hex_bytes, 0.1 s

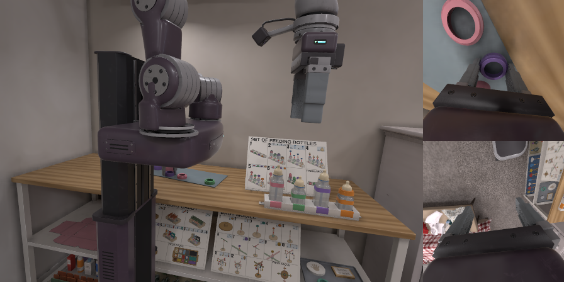R 165 14 405, 0 100 0, 18 0 98, 94. L -228 435 1305, 0 100 0, -90 0 -43, 57. Base. Camera 455, 1 17 98, 100 -5 0

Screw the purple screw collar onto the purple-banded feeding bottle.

8008008008008008000008077F77DF80880F7FD808800800800
